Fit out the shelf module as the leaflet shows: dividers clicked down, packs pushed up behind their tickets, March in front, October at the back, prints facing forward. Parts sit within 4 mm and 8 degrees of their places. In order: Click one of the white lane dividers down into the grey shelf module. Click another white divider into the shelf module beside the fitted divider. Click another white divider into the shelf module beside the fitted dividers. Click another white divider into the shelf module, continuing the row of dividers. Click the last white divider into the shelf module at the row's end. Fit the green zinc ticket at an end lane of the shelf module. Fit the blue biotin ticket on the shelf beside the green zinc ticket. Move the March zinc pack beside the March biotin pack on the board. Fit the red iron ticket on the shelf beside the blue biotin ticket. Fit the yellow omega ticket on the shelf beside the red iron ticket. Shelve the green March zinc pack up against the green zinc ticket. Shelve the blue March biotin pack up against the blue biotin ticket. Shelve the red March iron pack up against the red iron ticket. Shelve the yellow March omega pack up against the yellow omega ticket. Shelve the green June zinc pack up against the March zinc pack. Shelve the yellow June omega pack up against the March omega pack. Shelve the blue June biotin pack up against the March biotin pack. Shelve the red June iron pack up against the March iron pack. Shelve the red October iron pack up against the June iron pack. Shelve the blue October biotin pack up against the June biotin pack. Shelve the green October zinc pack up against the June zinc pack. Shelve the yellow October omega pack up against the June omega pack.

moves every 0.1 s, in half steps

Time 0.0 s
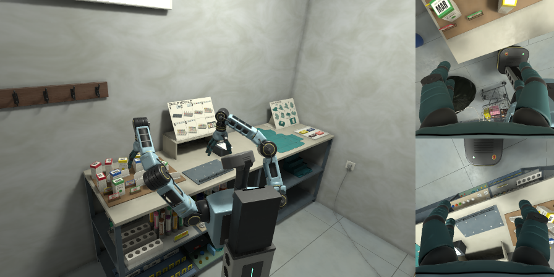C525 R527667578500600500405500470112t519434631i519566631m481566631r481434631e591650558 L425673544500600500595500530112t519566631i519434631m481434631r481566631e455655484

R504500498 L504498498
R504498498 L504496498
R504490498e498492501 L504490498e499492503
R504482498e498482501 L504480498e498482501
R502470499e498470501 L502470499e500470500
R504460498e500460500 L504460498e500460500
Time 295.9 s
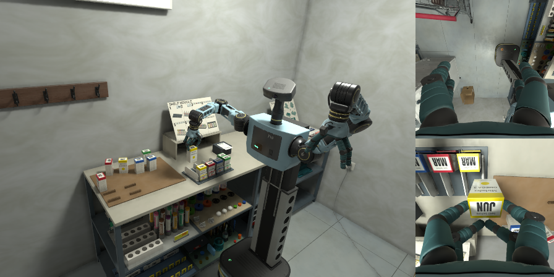C525 R485684625490599512424500435049t518469631i519534631m481507625r481492625e532631683 L610599446500600500440500580112t519566631i519434631m481434631r481566631e657581494

hold
B496500500
B484500501
B472499501
R512496508 B469499502
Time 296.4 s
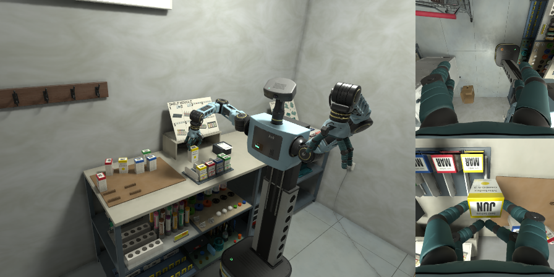C525 R488684628491599512424501435049t518469631i519534631m481507625r481492625e537631687 L613600448500600501439500580112t519566631i519434631m481434631r481566631e662581498

B478500501
hold
hold
hold
hold
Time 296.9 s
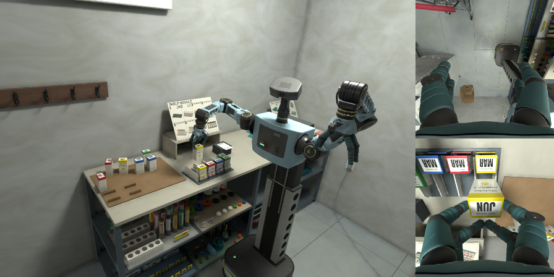C525 R494684631490599512424500435049t518469631i519534631m481507625r481492625e541631689 L619599452500600500439500579112t519566631i519434631m481434631r481566631e666581501

L510496507
hold
hold
hold
R496502495500500500500
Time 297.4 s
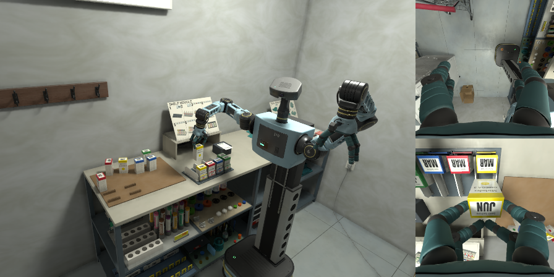C525 R495683632490599512424500435049t518469631i519534631m481507625r481492625e541631690 L621599454500600500439500579112t519566631i519434631m481434631r481566631e666581501

R497500497
hold
hold
hold
R507512501501500502500
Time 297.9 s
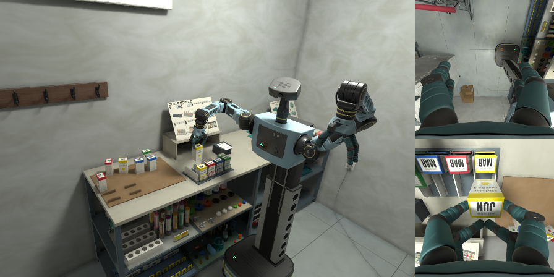C525 R494684632490599512424500435049t518469631i519534631m481507625r481492625e542631690 L620599453500600500439500579112t519566631i519434631m481434631r481566631e666581501

R509526500500500504500
R509526500500498504500t501517496i499471492
hold
hold
hold
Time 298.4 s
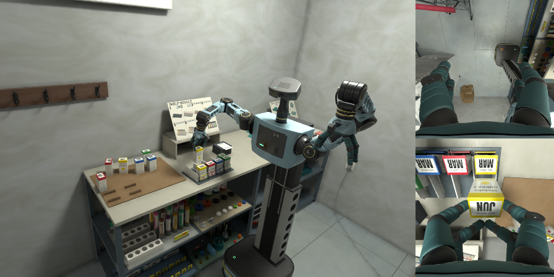C525 R495687632488599512424498435049t519469631i519534631m481507625r481492625e543630690 L620599453500600500439500579112t519566631i519434631m481434631r481566631e666581501

L503500501
hold
hold
hold
hold
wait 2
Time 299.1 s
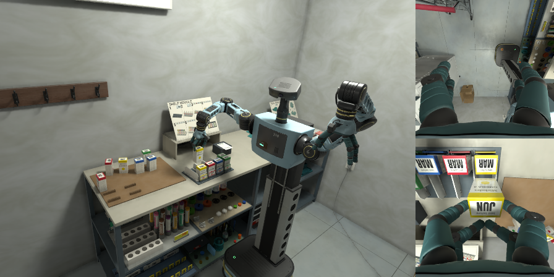C525 R495687632488599511424498435049t519469631i519534631m481507625r481492625e543630690 L620599453500600500439500579112t519566631i519434631m481434631r481566631e666581501

R499518498503500501500
R495542498504498500500
R495574498
R496596502
R503600501
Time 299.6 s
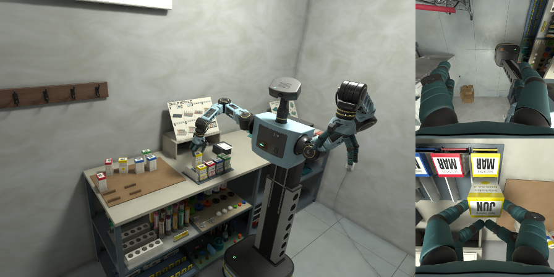C525 R494700632488598514425500434049t519469631i519534631m481507625r481492625e540630689 L620599453500600500439500579112t519566631i519434631m481434631r481566631e666581501

R506592499
R509574496
R509558496
R508542494
R508530494
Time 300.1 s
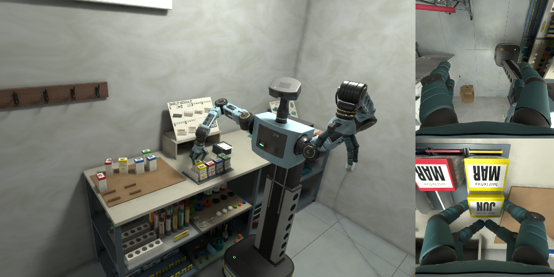C525 R495713631488598514425500434049t519469631i519534631m481507625r481492625e536632687 L620599453500600500439500579112t519566631i519434631m481434631r481566631e666581501

R506522495
R505518498
hold
hold
Rt499517497i501471492
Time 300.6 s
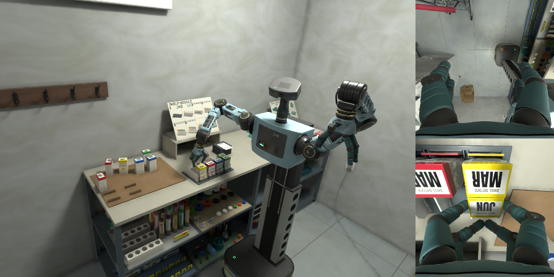C525 R496716630488598513425499434049t519469631i519534631m481507625r481492625e534633686 L620599453500600500439500579112t519566631i519434631m481434631r481566631e666581501

Ri501471492
Ri501471492
Ri502471492
Rt500509498i501485497
Rt501500500i500501500
R501498502t500498500i500502500m500502500r500498500
Rt500496500i500504500m500504501r500496501
Rt500490500i500509500m500519504r500481504
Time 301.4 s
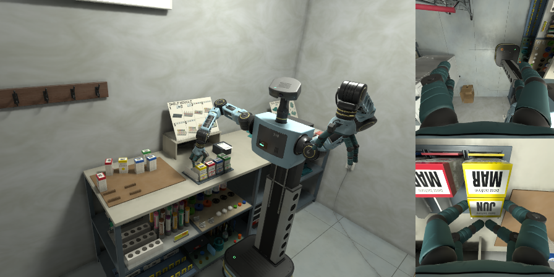C525 R496716630488598513425500434055t518466631i519537631m481509625r481491625e534633686 L620599453500600500439500579112t519566631i519434631m481434631r481566631e666581501

Rt500484499i500515499m500529505r500471505
Rt500490500i500509500m500528505r500472505
Rt500498500i500501500m500521502r500480502
Ri500495500r500489501
Rm500506500
